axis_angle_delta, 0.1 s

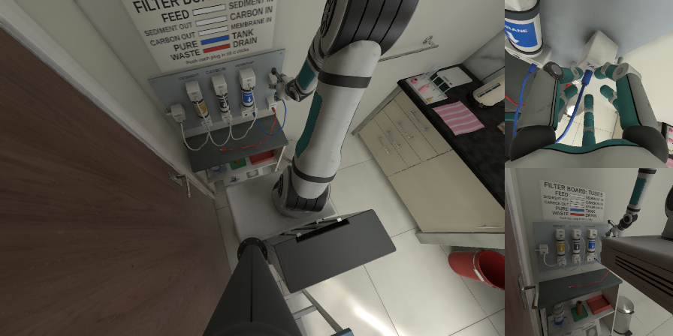R 609 -181 359, 75 -5 -66, -26 -94 -23, 41, tips 0 -28 147, 27 -9 147, 17 23 147, -17 23 146, -27 -9 146. Base. Camera -4 168 1013, 34 -11 -93, -31 -95 0

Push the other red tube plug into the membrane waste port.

position: -1.2 0.1 1.5; gripper: 4.1; thumb: 0.0 0.0 0.0; index: 0.0 0.0 0.1; middle: 0.0 0.0 0.0; ring: 0.0 0.1 0.0; little: 0.0 0.0 0.0
base: 0.0 0.0 0.0
